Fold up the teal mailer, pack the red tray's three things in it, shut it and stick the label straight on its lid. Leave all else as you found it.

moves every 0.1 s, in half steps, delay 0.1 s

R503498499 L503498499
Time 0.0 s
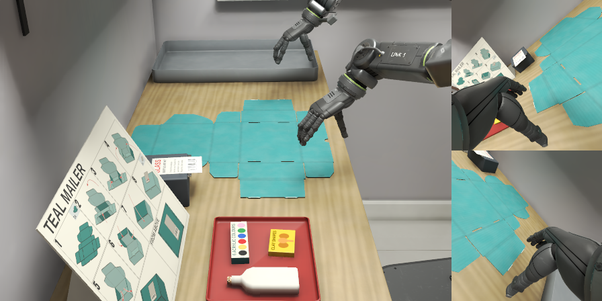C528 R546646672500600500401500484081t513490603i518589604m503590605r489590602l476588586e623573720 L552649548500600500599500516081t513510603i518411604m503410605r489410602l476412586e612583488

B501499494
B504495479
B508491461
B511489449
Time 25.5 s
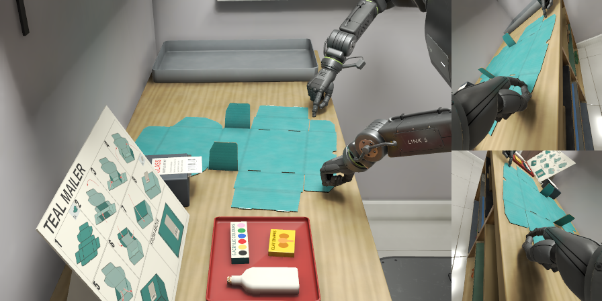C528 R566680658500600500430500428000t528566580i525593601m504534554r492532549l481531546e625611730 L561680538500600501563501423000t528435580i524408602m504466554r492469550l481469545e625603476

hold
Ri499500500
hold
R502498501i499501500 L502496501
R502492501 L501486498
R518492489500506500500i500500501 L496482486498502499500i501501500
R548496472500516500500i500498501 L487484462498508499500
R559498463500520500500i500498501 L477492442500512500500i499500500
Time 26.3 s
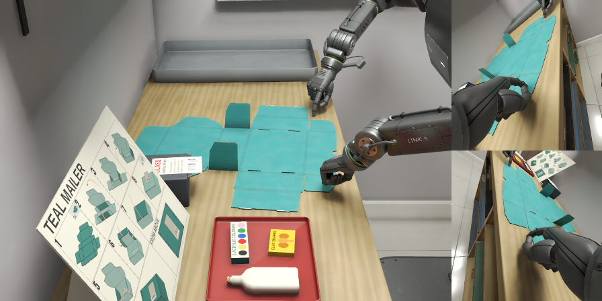C528 R567680657500600500430500429000t528566580i524594601m504534554r492532549l481531546e625611730 L561679537500600501563500422000t528435580i525408602m504466554r492469550l481469545e626602476

R546498471499516502500 L474496428500516500500i499499500
R523500482 L476504439500514500500
R508504488 L485512463
R501506484 L494516494
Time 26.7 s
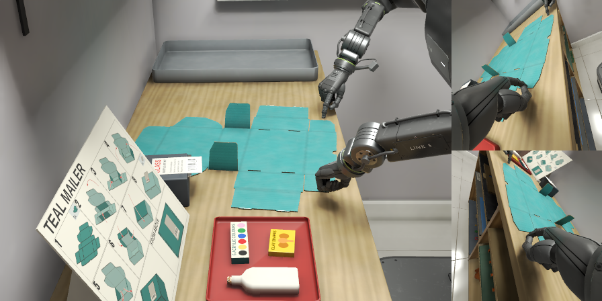C528 R574679653499600500424500435000t528566580i524592602m504534554r492532549l481531546e627612730 L557678527500600500557500418000t528435580i524407602m504466554r492469550l481469545e627602476

R498504474e473514491 L502512518
R498502474 L506506525
R498502480 L506502521
R499502496 L505500516
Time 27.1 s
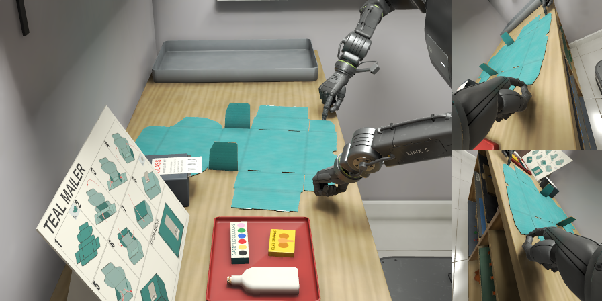C528 R574680650499600500423499436000t528566580i523591602m504534554r492532549l481531546e624614729 L556680528500600500556500417000t528435580i523409602m504466554r492469550l481469545e625602476

R497504508501498498500i503504499 L506502519500500500500
R492504523501496498500 L508502528500498500500i503497499
R488504536501494498500i504505498 L508502539
R485504544503494499500 L510502546500496500500i504494498
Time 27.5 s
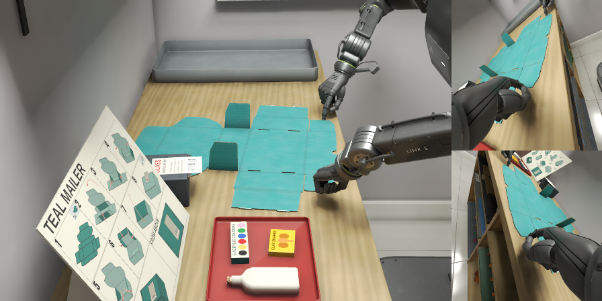C528 R573680650499600500424499435000t528566580i522589603m504534554r492532549l481531546e624614729 L557680530500600501557501418000t528435580i520414604m504466554r492469550l481469545e625602476

R485502545503494499500i503505498 L511502550498496499500i505493498
R486502542i503505498 L511504544i507492497
R489502534501496498500i503505498 L511504537498498499500i508491497
R492502525i503506498 L508504528i509490496
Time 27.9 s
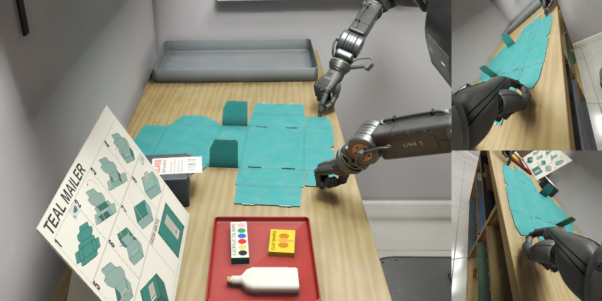C528 R571680657499600500426499433000t528566580i523591603m504534554r492532549l481531546e627610731 L558680536499600500559501419000t528435580i520416605m504466554r492469550l481469545e623603477

Ri504506498 Li508487496
Ri504506497 Li509486495
R502502501502498501500i504505498 Li509485494
Ri504505497 Li510485493
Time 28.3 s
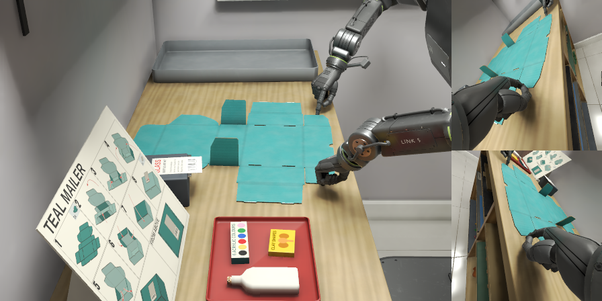C528 R570680660500600500426499433000t528566580i523591603m504534554r492532549l481531546e629609731 L558680539499600501560501420000t528435580i522415605m504466554r492469550l481469545e622604477

Ri504507497 L503502509i510485493
Ri505506497 L503502509i510484493
Ri505508496 Li510483492
Ri506509496 Li510482491
